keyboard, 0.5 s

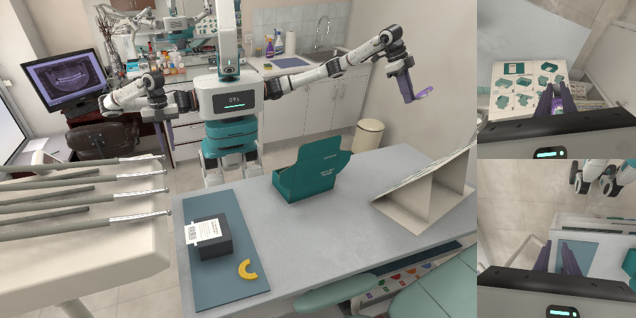R -302 526 840, 3 99 -15, 98 0 21, 26. L 666 413 962, 42 87 -27, 72 -13 68, 19. Base. Camera 742, -3 58 82, 100 4 0

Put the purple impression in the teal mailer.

L> x4 B 53 8 16.0
